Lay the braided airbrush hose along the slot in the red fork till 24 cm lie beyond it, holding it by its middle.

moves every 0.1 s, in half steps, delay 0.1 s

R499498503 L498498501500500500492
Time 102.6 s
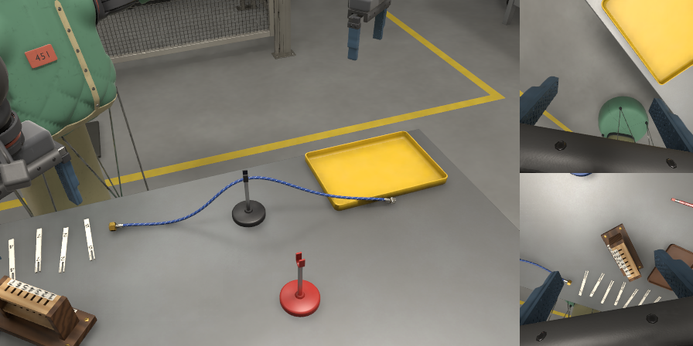C541 R423613357500600500439500420110e298578358 L556625499500600500440500420110e518587619

L491498491500496500500
R498496501 L477500479500492500484
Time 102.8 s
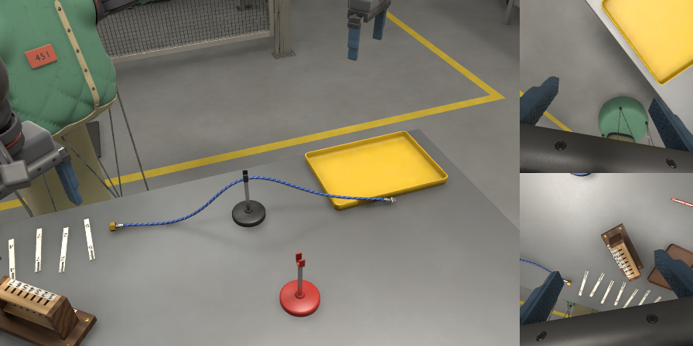C541 R423613357500600500439500420110e298578358 L556625499500600500440500420102e518587619

L458504457500486500500
L440506437500478500492e513496440
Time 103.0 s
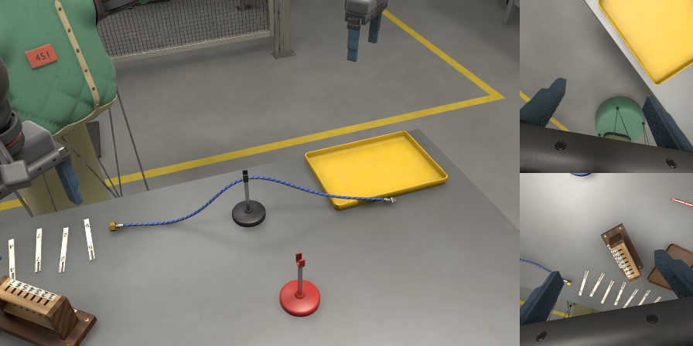C541 R423613357500600500439500420110e298578358 L551626494500600500444500417093e519587615

L431508426500474500500e512492431
L428508423500472500491e511490425
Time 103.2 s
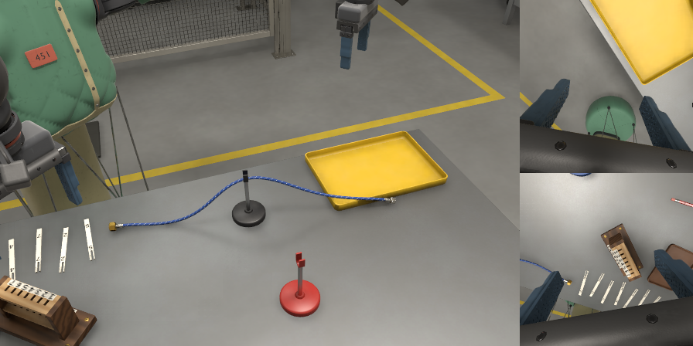C541 R423613357500600500440500420110e298578358 L544627486500600500452500412085e520586610

L427510422500472500500e510490419
L428510423497474499492
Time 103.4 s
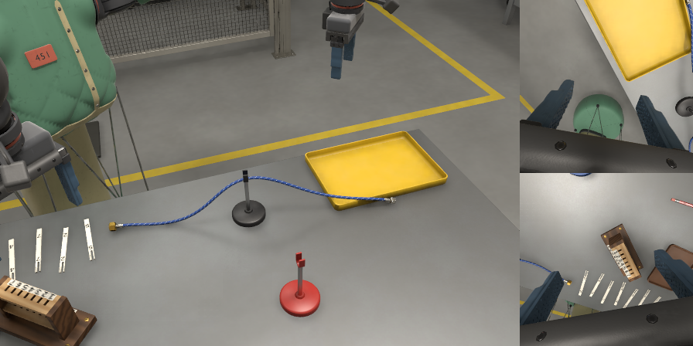C541 R423613357500600500440500420110e298578358 L537628477500600501462501407076e521584603

L427510422497474499500
L427510422498472501491e505496410
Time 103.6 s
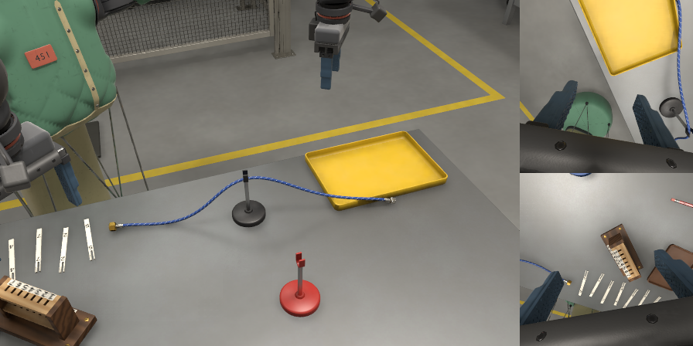C541 R423613357500600500440500420110e298578358 L529629469501600500471500404068e521583595

L428510423500472500500e502492412
L428512423500472500492e500494409
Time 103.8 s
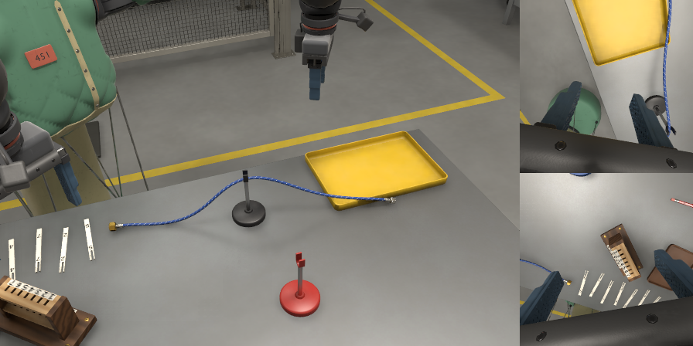C541 R423613357500600500440500420110e298578358 L521631460500600500482500402059e521582587

L430514427498474501500e498500410
L429516425498474501491e494500407
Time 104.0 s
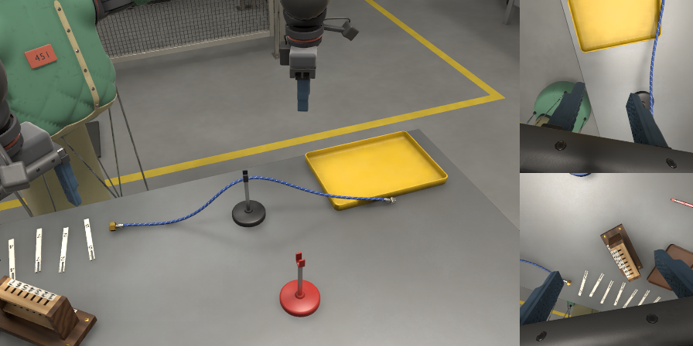C541 R423613357500600500440500420110e298578358 L514633452500600500491500400051e521581579

L431520426498472501500
L431526426498472501492
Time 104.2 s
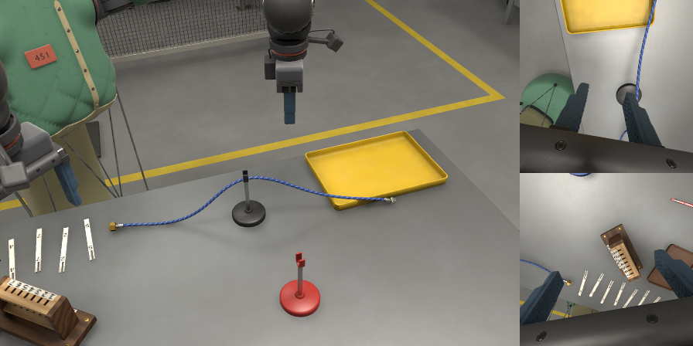C541 R423613357500600500440500420110e298578358 L508634446500600500499500400042e521580574

L434536431500480500500
L438544434500490500500e487518411
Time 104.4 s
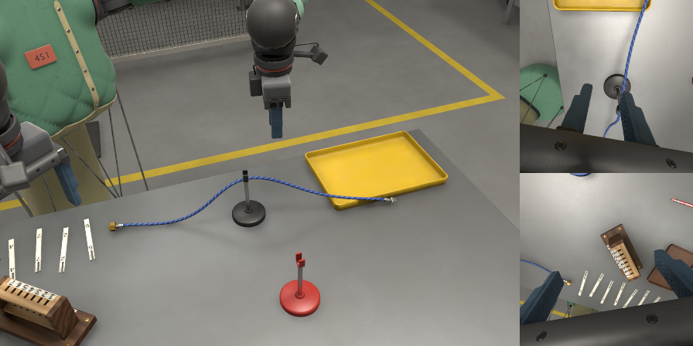C541 R423613357500600500440500420110e298578358 L500639436500600500510500401034e519581561

L451548449
L472546474
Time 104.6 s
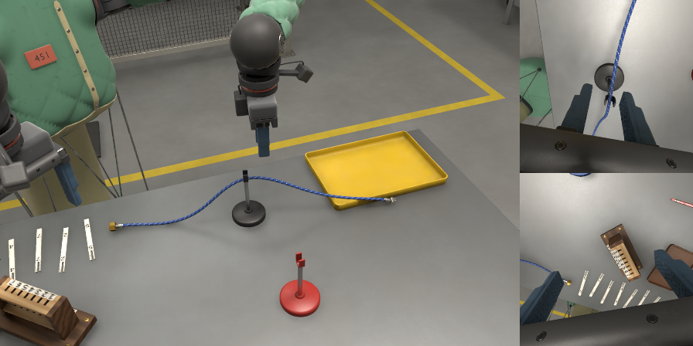C541 R423613357500600500440500420110e298578358 L494644429500600501512501401034e518583554

L489532492
hold
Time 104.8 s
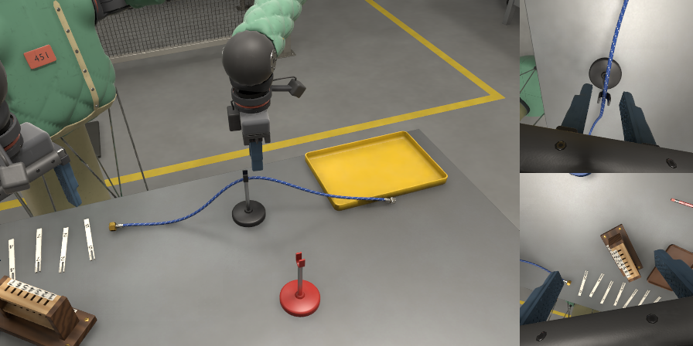C541 R423613357500600500440500420110e298578358 L493649428500600501511501401034e518585552

hold
L499496503
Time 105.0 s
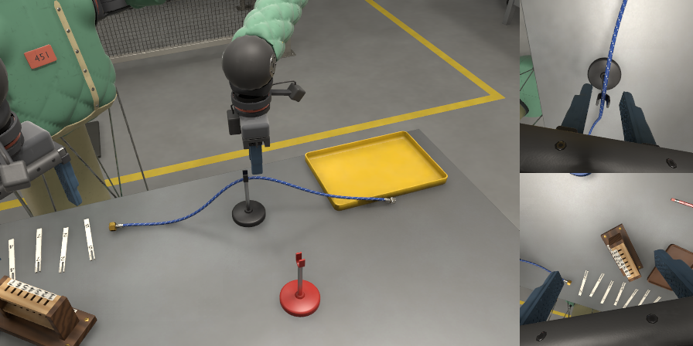C541 R423613357500600500440500420110e298578358 L493649428500600500511500401034e518585552

hold
hold
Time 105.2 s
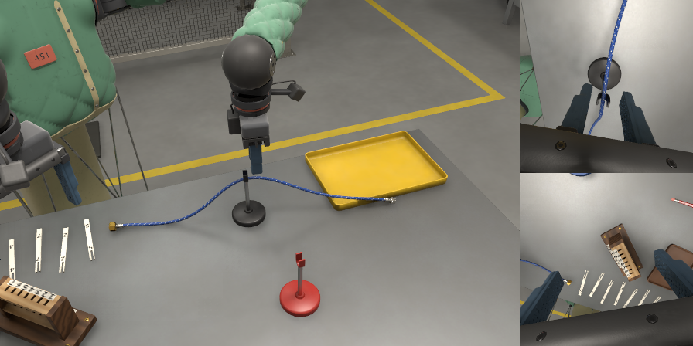C541 R423613357500600500439500420110e298578358 L493649428500600500511500401034e518585552

hold
L501494506
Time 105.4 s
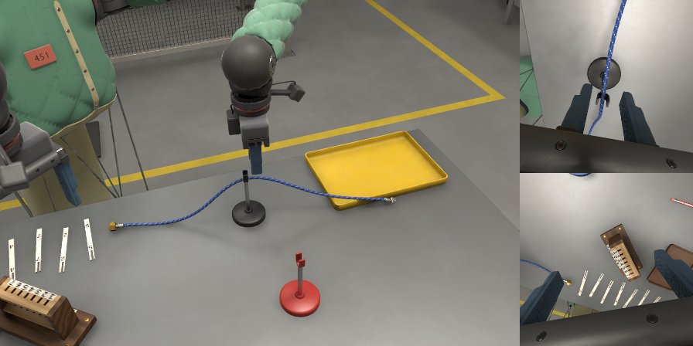C541 R423613357500600500439500420110e298578358 L493649428500600500511500401034e518585552

L499494507
hold
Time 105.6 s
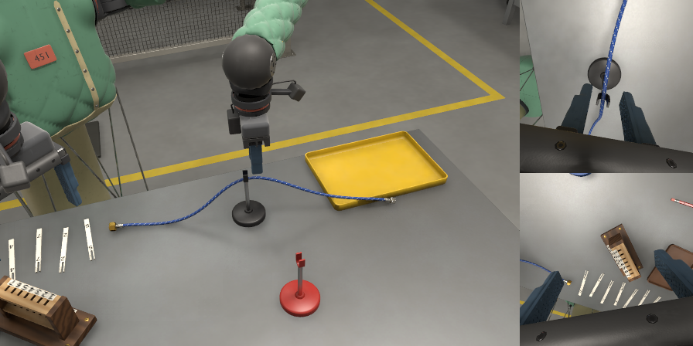C541 R423613357500600500440500420110e298578358 L493648428500600500511500401034e518585553

hold
L499500503
L502510503500498500500
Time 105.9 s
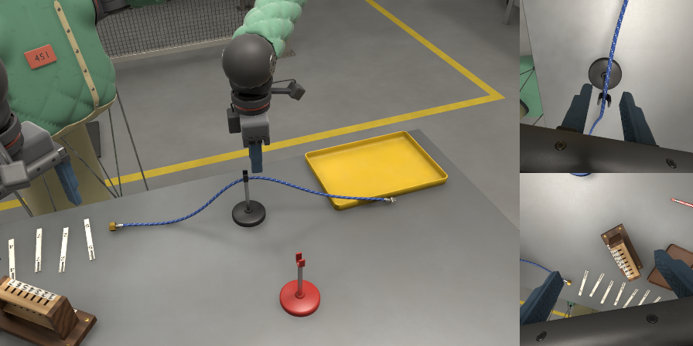C541 R423613357500600500440500420110e298578358 L493648428500600500511500401034e518585553

L506524506
L506540506
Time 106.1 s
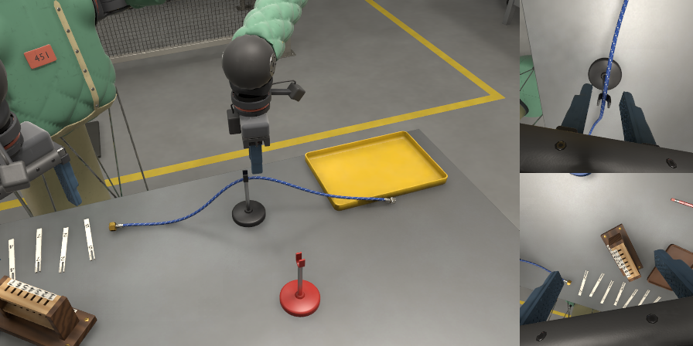C541 R423613357500600500440500420110e298578358 L493650428500600500512500401034e518586553

L506550506e502530487
L502546503e501528486
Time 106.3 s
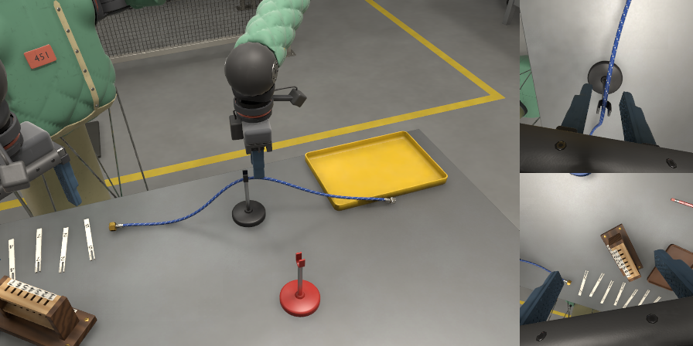C541 R423613357500600500440500420110e298578358 L494655429500600500512500401034e519589553

L499534503499498498466e500522488
L499518503
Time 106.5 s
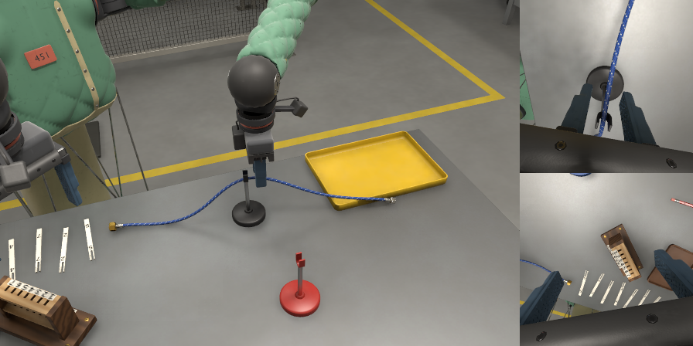C541 R423613357500600500440500420110e298578358 L494659429500600500512500401034e519590553

L499506503
L499500503
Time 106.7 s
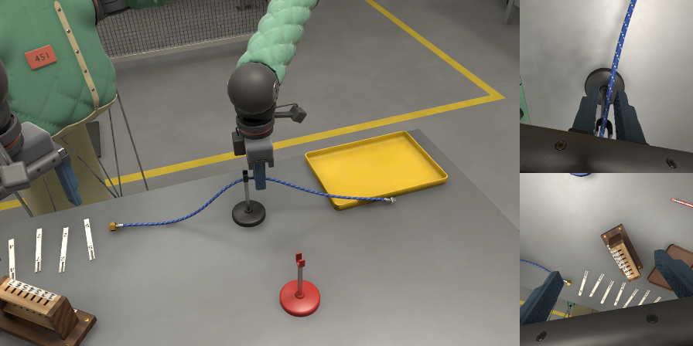C541 R423613357500600500440500420110e298578358 L494662429500600500513500401009e519591553

hold
hold
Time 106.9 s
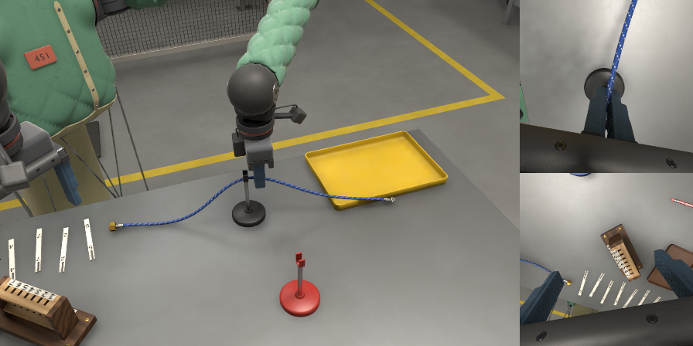C541 R423613357500600500440500420110e298578358 L494662429501600500513500401005e519591553

hold
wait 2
L499484503
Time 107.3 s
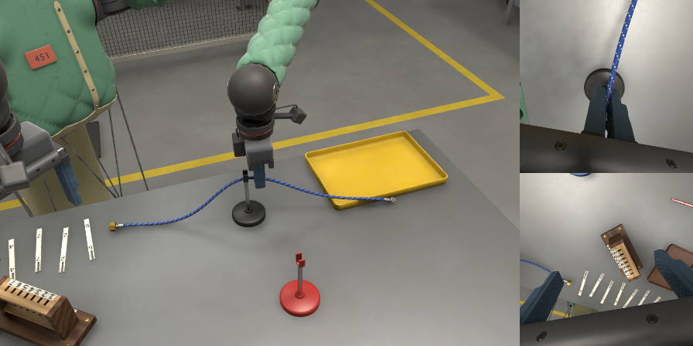C541 R423613357500600500440500420110e298578358 L494662429500600500513500401005e519591553

L499468503500498500500
L501448502500496500500
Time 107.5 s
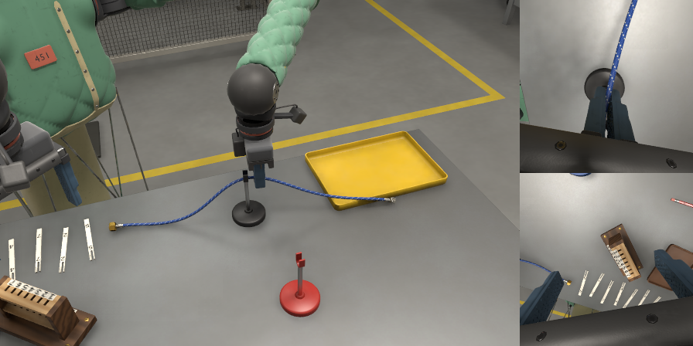C541 R423613357500600500440500420110e298578358 L494660429500600500513500401005e519590553

L503440496500496500500
L510446474500494500500e488482466
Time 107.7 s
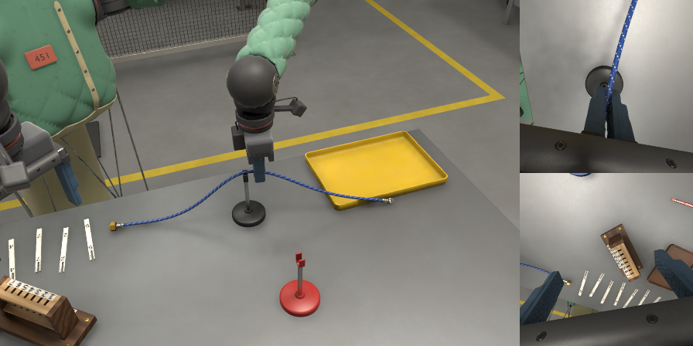C541 R423613357500600500440500420110e298578358 L494655429501600500515500401005e519588553

L521460452500494500500e482490443
L529478436500494500500e480502431
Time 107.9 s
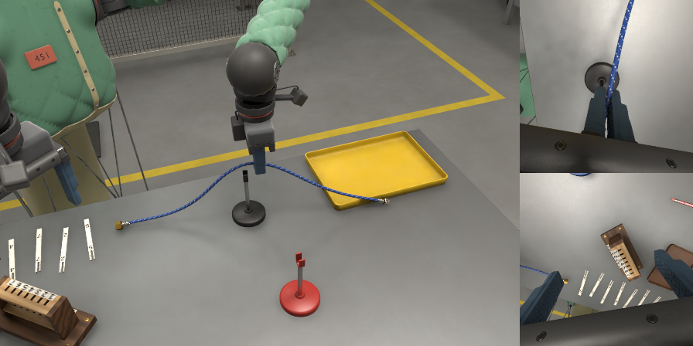C541 R423613357500600500439500420110e298578358 L496650425500600500517500401005e517585548

L529494433498494501500e480514431
L531498432498494501500e476514424
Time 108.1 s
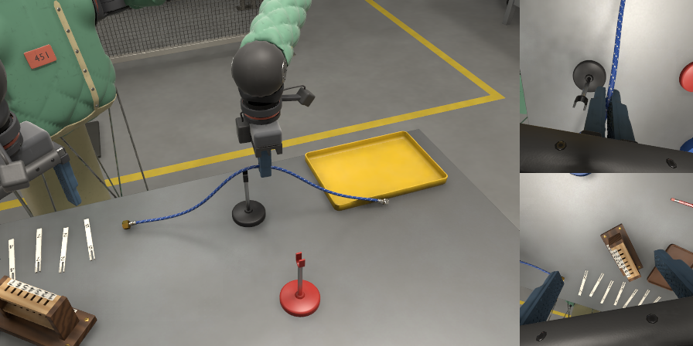C541 R423613357500600500440500420110e298578358 L499648418500600501519501402005e515585542

L530500435499494498500
L529496433499494498500
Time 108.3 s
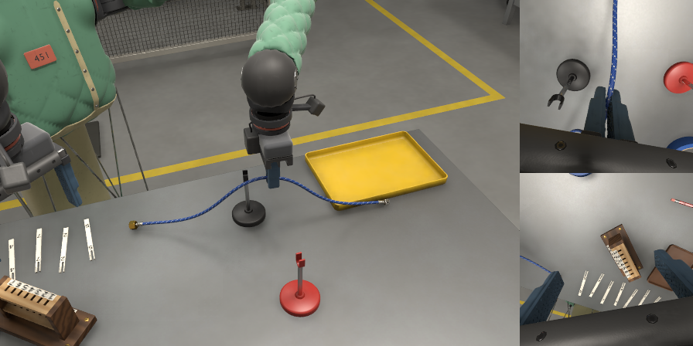C541 R423614357500600500440500420110e298578358 L502649410499600501521501402005e513586535

L529498433499494498500
L529498433499494498500
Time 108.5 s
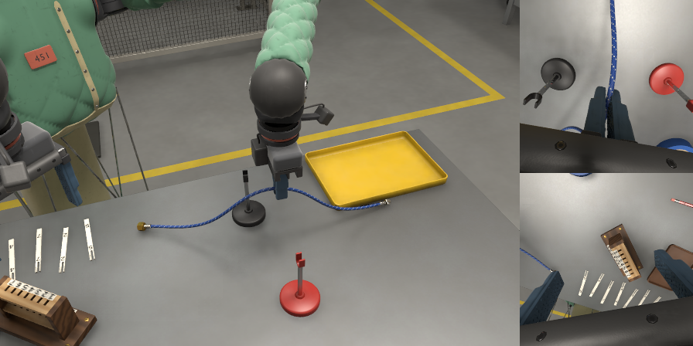C541 R423613357500600500440500420110e298578358 L505649405499600501523501403005e511587532

L529500433499494498500
R500496504 L531498432497494499500e455520415
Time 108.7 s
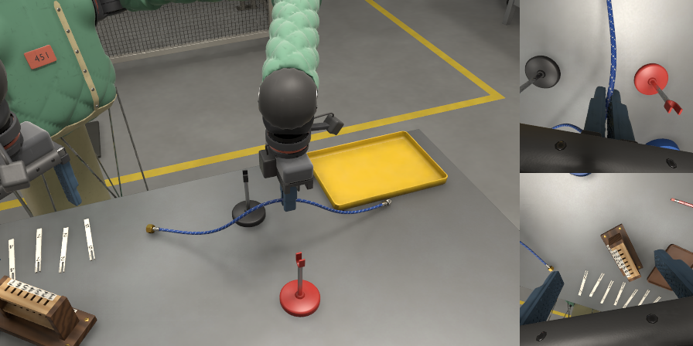C541 R423613357500600500440500420110e298578358 L509649395500600501526501403005e506589521

L531498432497494499500
L529500436
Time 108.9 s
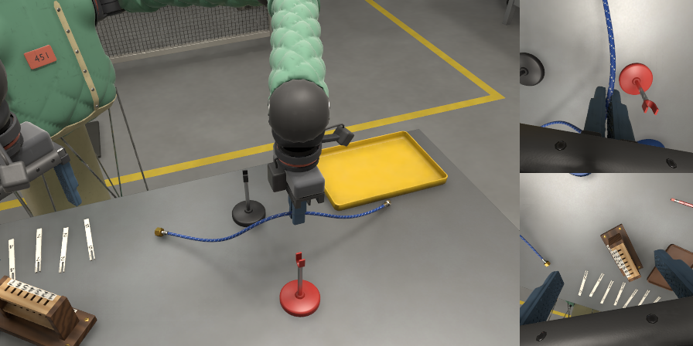C541 R423613357500600500440500420110e298578358 L512649388499600500528501404005e502590513

L525508442
L517514461
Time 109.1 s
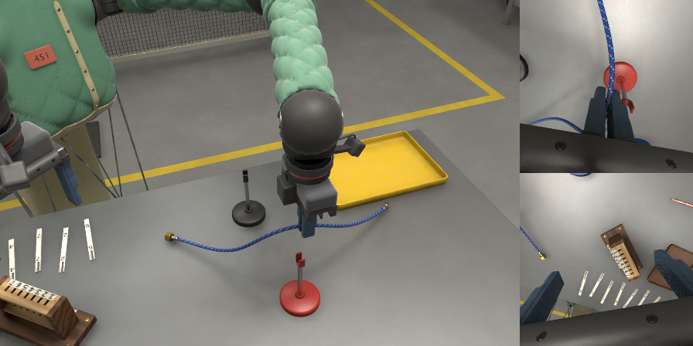C541 R423613357500600500440500420110e298578358 L515650381499600500529501404005e498592506

L511516478
L505508493
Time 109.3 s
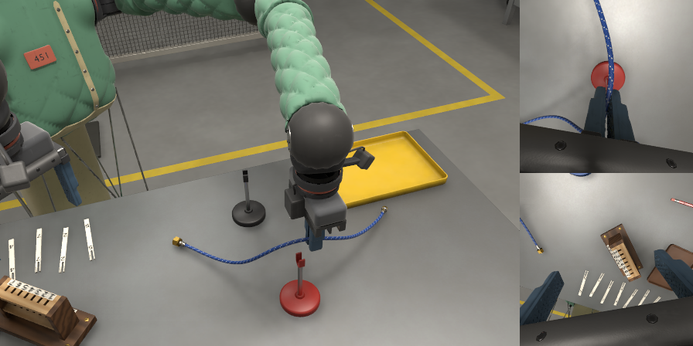C541 R423613357500600500440500420110e298578358 L517652377500600500529500404005e495594503

L501500502
hold
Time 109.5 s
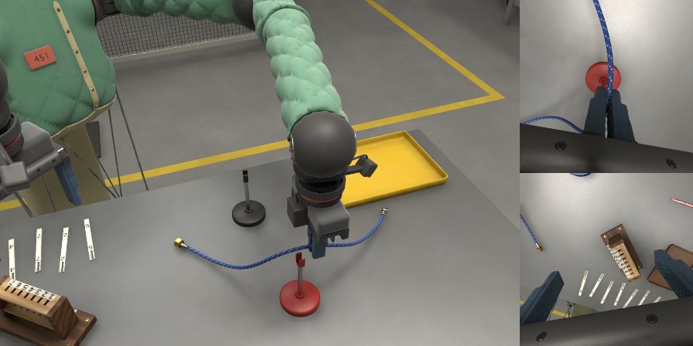C541 R423613357500600500440500420110e298578358 L517653376500600500529500404005e495594502

hold
hold
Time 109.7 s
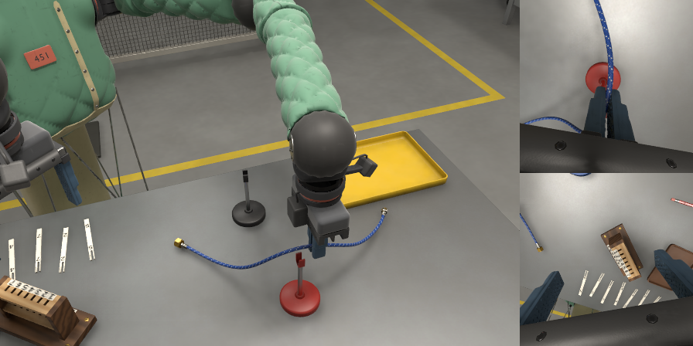C541 R423613357500600500440500420110e298578358 L517653376500600500529500404005e495594502

hold
L499496503
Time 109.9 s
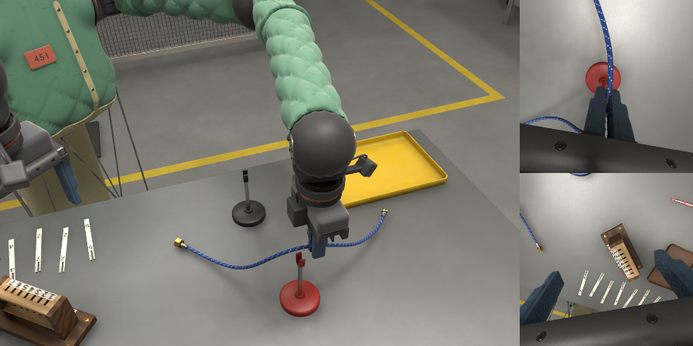C541 R423613357500600500439500420110e298578358 L517653376500600500529500404005e495594502

hold
hold
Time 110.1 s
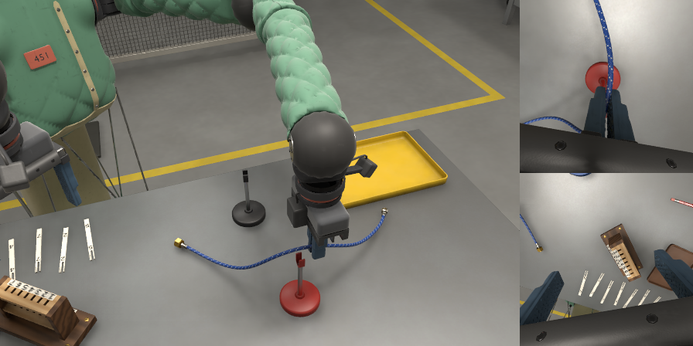C541 R423613357500600500439500420110e298578358 L517653376500600500529500404005e495594502

hold
hold
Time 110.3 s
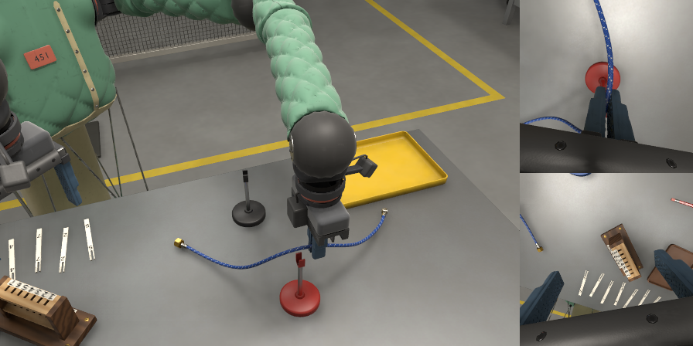C541 R423613357500600500440500420110e298578358 L517653376500600500529500404005e495594502

hold
L499508503
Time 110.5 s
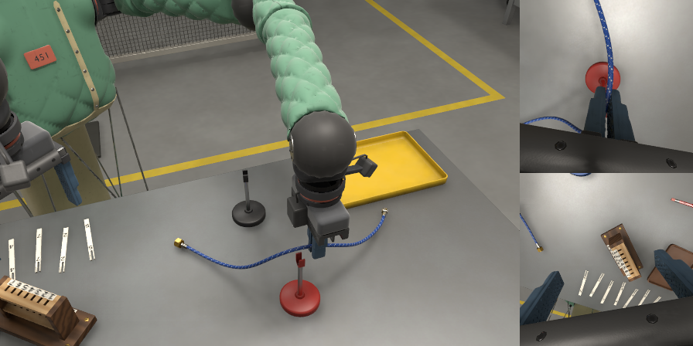C541 R423613357500600500440500420110e298578358 L517653376500600500529500404005e495594502

L500520500
L501528502
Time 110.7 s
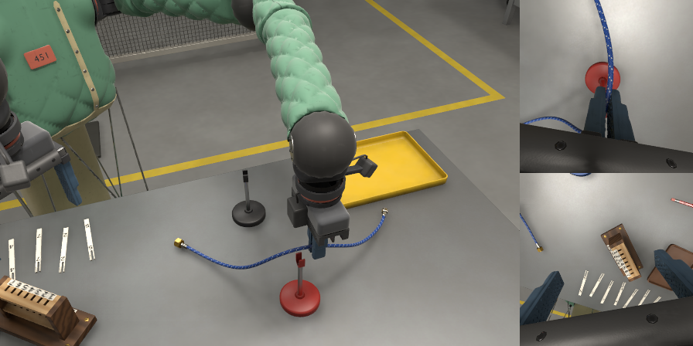C541 R423613357500600500440500420110e298578358 L517654376500600500529500404005e495596502

L504530503e482526471
L510528506
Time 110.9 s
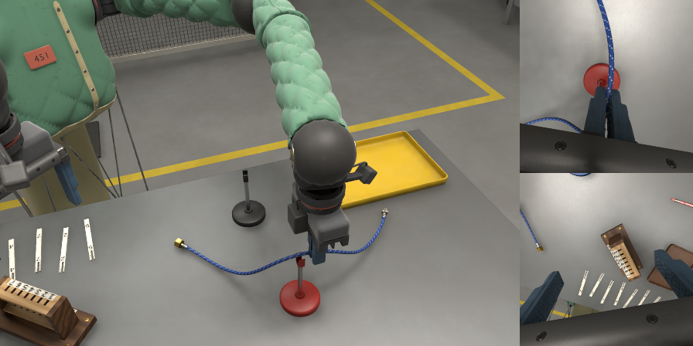C541 R423613357500600500440500420110e298578358 L518658375500600500529500404005e495597501

L517520509
L523514512
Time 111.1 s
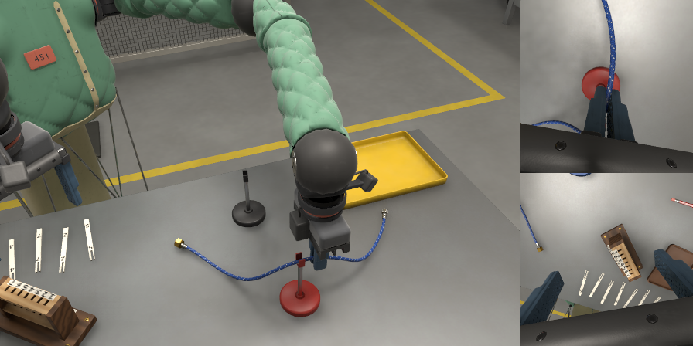C541 R423613357500600500440500420110e298578358 L519661376500600500529500404005e495598502

L528508514
L530504513
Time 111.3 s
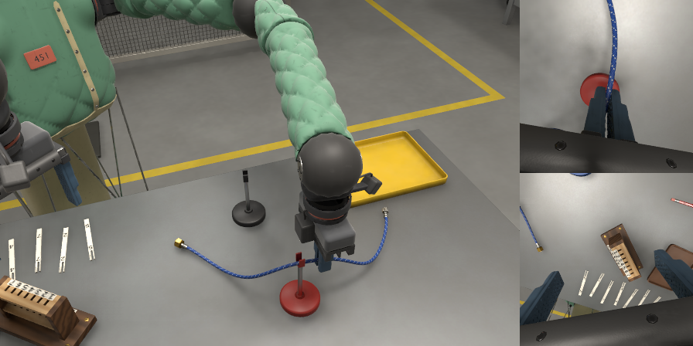C541 R423613357500600500440500420110e298578358 L522662377500600500529500404005e496599502

L525502511
L514500508
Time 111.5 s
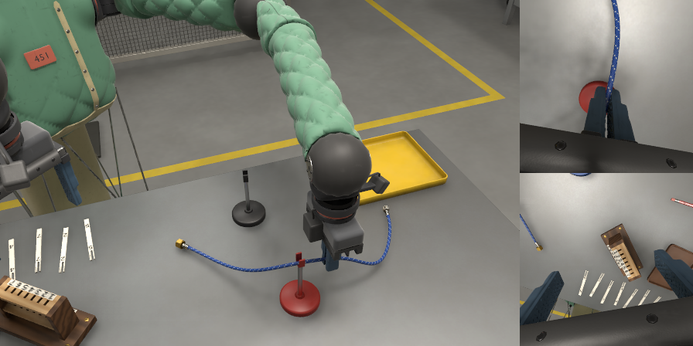C541 R423613357500600500440500420110e298578358 L525663378500600500529500404005e496600502

hold
hold
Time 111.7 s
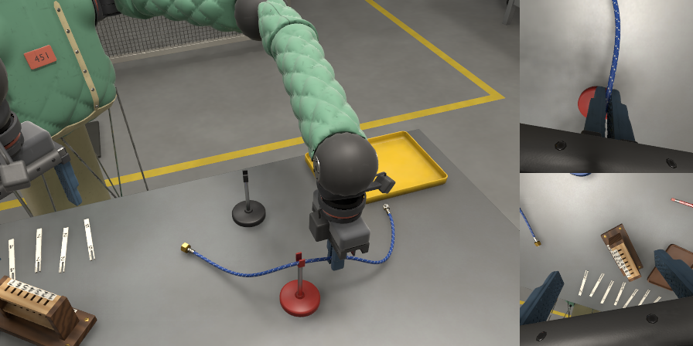C541 R423613357500600500440500420110e298578358 L526663378500600500529500404005e496600503

hold
hold
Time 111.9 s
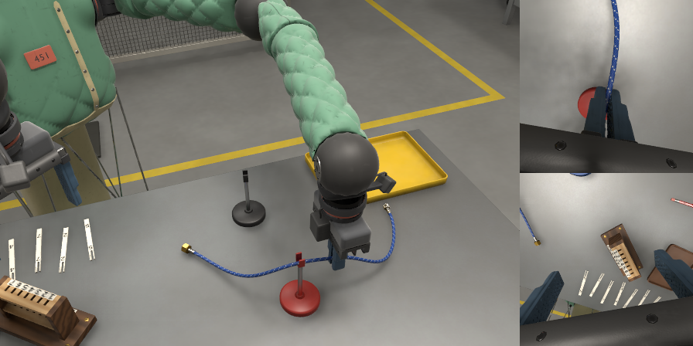C541 R423613357500600500440500420110e298578358 L526663378500600500529500404005e496600503

hold
hold
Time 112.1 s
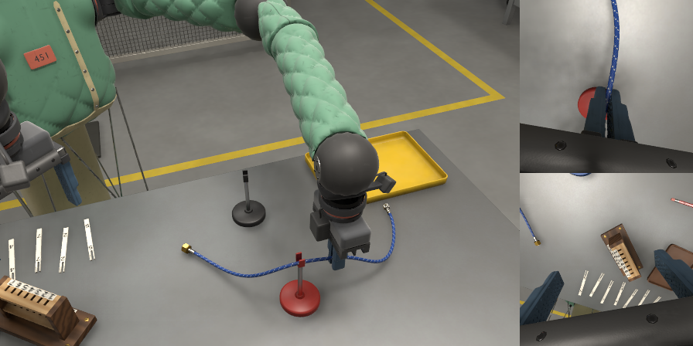C541 R423613357500600500440500420110e298578358 L526663378500600500529500404005e496600503

hold
hold
